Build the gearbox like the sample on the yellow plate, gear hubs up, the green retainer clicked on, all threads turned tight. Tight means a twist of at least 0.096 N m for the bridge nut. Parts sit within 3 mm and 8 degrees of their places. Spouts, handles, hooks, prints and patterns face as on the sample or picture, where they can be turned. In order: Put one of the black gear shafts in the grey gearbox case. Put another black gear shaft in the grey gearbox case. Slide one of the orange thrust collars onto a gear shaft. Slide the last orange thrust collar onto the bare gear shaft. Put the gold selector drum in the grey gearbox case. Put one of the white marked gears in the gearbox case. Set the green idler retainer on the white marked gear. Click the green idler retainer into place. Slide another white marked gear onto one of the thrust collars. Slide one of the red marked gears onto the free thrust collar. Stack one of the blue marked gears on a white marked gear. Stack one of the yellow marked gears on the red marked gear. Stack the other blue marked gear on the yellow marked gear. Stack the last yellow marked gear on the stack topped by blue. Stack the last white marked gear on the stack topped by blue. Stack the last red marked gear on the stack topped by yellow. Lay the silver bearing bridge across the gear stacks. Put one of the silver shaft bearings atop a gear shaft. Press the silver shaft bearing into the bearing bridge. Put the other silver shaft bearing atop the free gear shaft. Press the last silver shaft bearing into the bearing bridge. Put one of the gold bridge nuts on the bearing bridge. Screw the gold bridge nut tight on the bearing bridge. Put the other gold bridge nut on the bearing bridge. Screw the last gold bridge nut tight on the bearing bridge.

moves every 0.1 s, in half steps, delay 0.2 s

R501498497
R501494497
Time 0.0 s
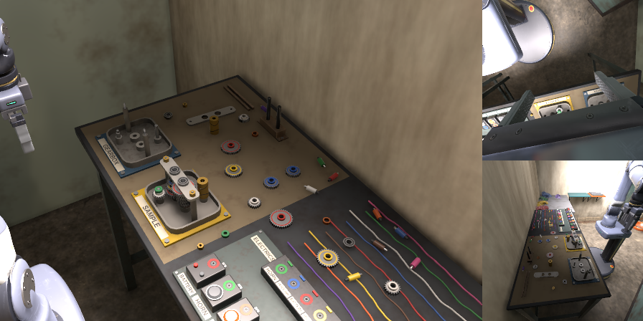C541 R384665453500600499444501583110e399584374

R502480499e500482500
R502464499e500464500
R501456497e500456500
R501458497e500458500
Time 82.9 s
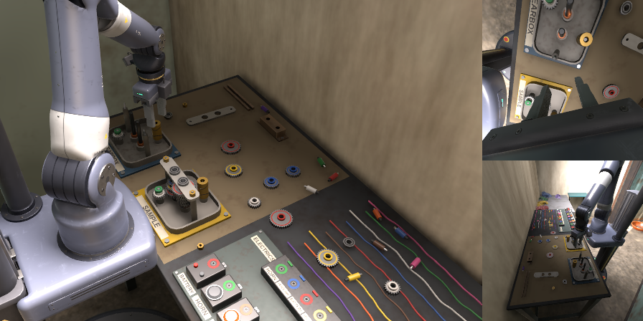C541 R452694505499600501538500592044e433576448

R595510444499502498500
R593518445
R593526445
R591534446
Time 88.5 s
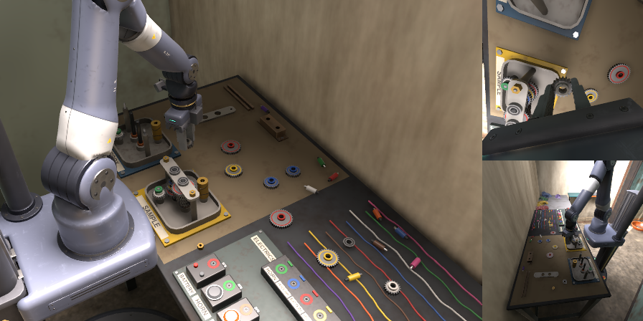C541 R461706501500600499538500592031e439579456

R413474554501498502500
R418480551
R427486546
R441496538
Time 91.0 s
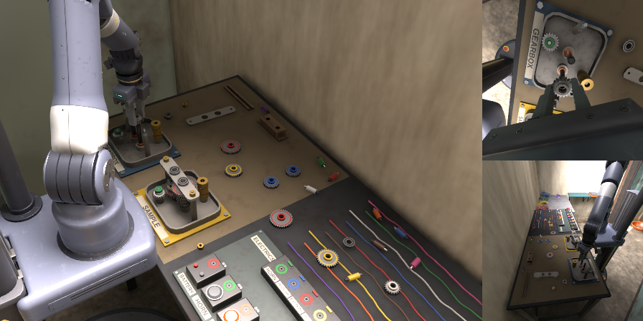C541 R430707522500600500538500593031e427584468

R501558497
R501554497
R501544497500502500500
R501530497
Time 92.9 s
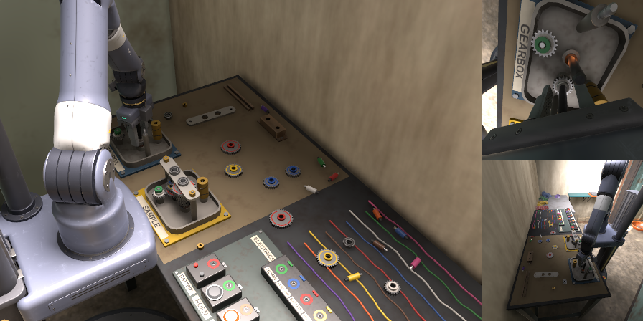C541 R430720521500600499538501592039e428589476

R504404500500500500530
R518428499
R534458500500498500500
R551488502
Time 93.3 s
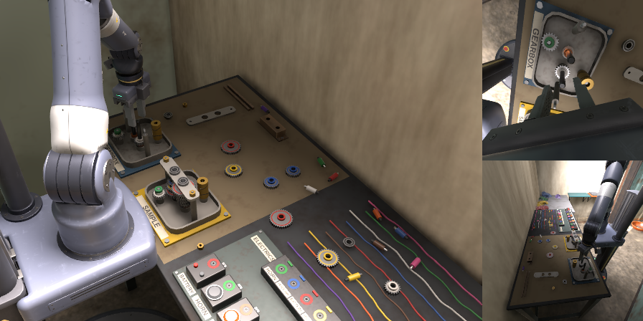C541 R430701522500600500538500592046e427581463

R563510503500498500500
R582526506
R596532505502498499500
R602536504502496499500
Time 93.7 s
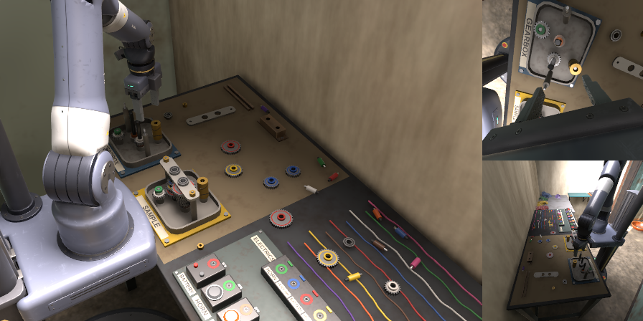C541 R440699522500600500537500593069e431581463

R602536504
R602538504499496498500
R602538504499496498500
R604538503500496500500
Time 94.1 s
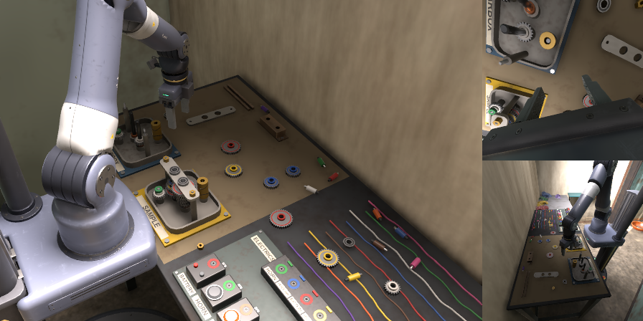C541 R464708524499600500535500594069e445588471

R599538503502496499500
R590542504
R573542504499498498500
R548538501
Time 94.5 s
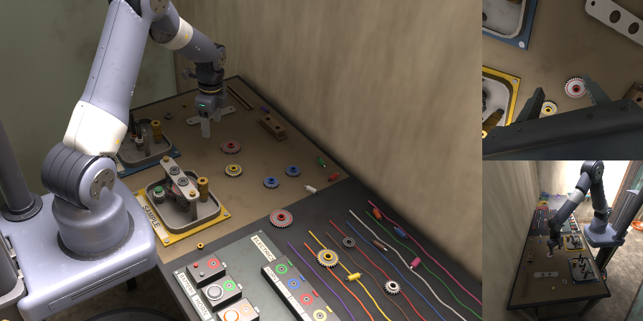C541 R484715526499600500532500595069e455595475

R521528498
R505514497502500499500
hold
hold
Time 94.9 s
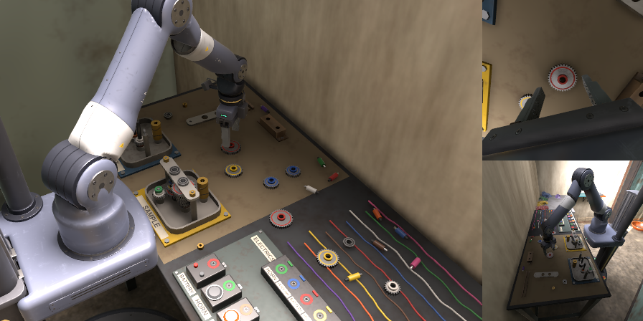C541 R495723526500600499531501595069e463603479

hold
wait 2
R496498497
hold
hold
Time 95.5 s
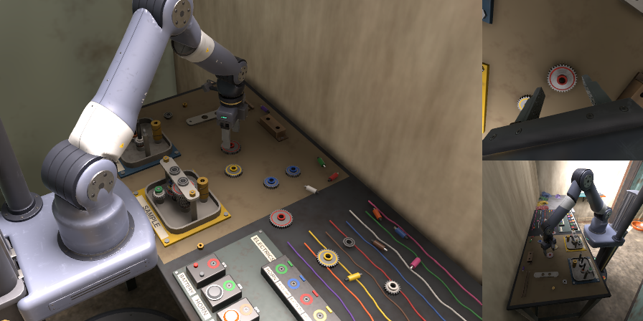C541 R495724526500600500531500595069e463603479

hold
R501508497
R500518496
R498526496
R499530498
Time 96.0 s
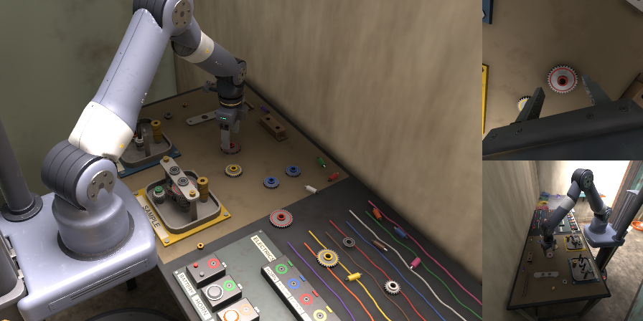C541 R494725526500600500531500595069e463603480

R499530498
R499522498
R499510498
hold
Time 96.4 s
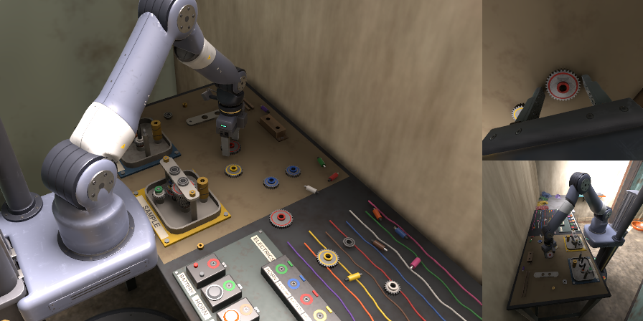C541 R494732526500600500531500595069e465607482

hold
R501498497500500500460
R501498497500500500460
R501498497500500500460
R499498498502500499460
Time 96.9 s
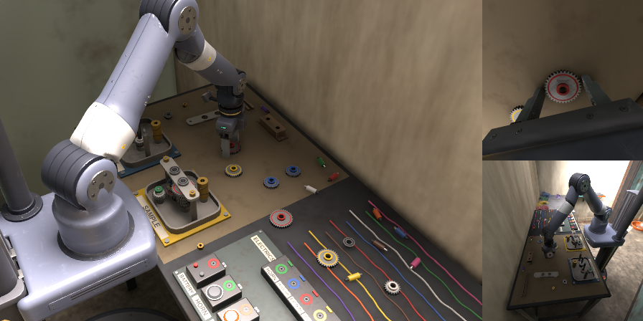C541 R494733526500600500531500595059e466608483

R499498498502500499490
R499498498500500500490
R498498496500500500490
hold
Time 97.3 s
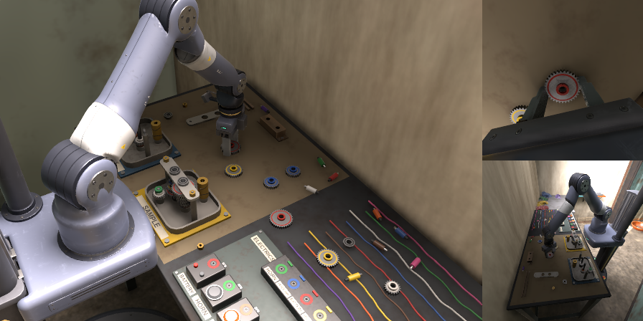C541 R494733526500600500531500595055e466608483

hold
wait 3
R499486498
R499470498
R492448498
